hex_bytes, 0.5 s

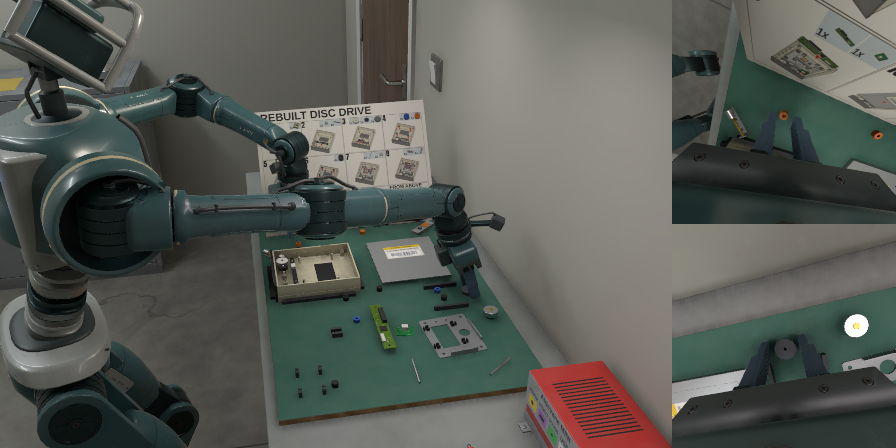R 250 734 1102, 30 95 5, 16 0 -99, 39. L -113 713 1314, 0 100 0, 95 0 32, 22. Base. Camera 762, -2 47 88, 100 3 0

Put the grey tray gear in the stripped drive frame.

80F7FD7CD800800800CE88068197DA800800800CD7800800800
